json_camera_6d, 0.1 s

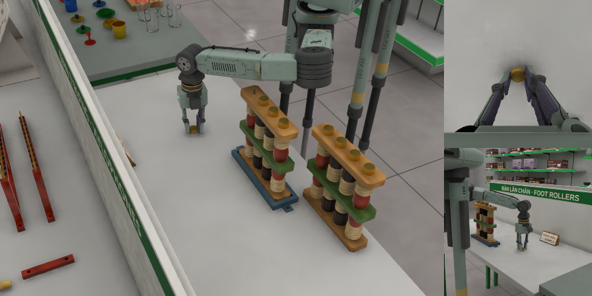R -90 -67 1633, 0 77 64, 96 -17 21, 27. Base. Camera 1021, 0 -77 -64
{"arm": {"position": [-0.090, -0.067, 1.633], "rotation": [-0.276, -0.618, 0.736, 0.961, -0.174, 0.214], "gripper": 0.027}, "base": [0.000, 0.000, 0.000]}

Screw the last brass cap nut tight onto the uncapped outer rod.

{"arm": {"position": [-0.090, -0.068, 1.632], "rotation": [-0.276, -0.616, 0.738, 0.961, -0.175, 0.213], "gripper": 0.000}, "base": [0.000, 0.000, 0.000]}
